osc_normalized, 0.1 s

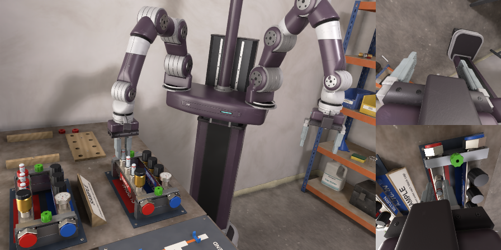R 453 -215 118, 0 0 -100, -78 63 0, 24. L 242 417 226, 0 0 -100, 0 -100 0, 94. Base. Camera 1235 276 600, -88 -30 -36, -35 93 10

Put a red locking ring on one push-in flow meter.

[-0.017, -0.018, 0.125, 0.000, 0.000, 0.000, 0.49, 0.000, 0.000, 0.000, 0.000, 0.000, 0.000, -1.00, 0.000, 0.000, 0.000]
